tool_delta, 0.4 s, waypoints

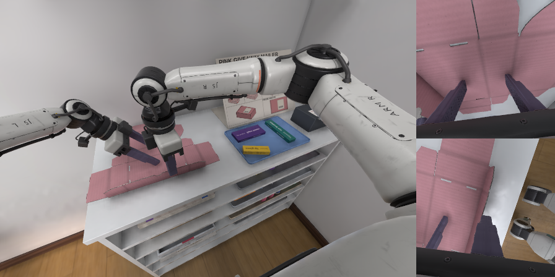R -108 381 282, 0 100 0, 51 0 -86, 0. L -207 429 398, 54 81 22, -38 0 93, 84. Base. Head -22 42. Camera 448, 0 67 74, 100 0 0

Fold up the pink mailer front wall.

R513469515503492465500 L508500512499501501499 B500500500
